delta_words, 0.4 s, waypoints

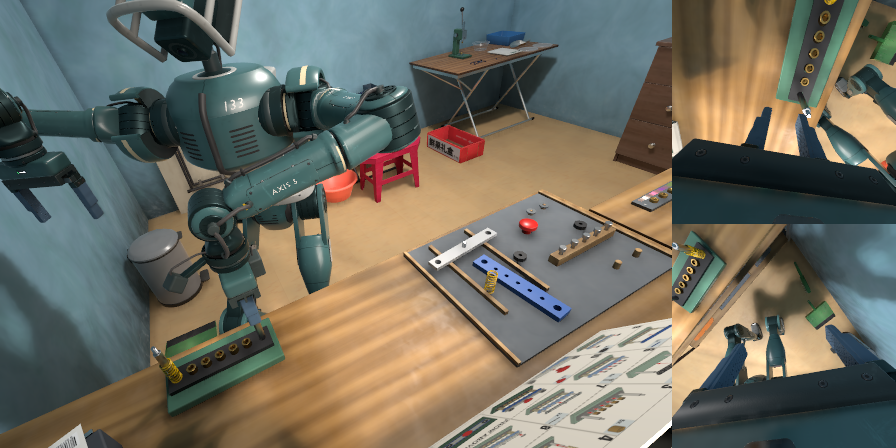R -577 313 538, 0 100 0, -100 0 7, 110. L -213 458 380, -1 100 -1, -45 1 89, 35. Base. Camera 623, -8 60 80, 99 13 0

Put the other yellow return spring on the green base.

R right 0 tipaway 0 L right 149 down 13 away 38 tipaway 1 cw 1 B500500500
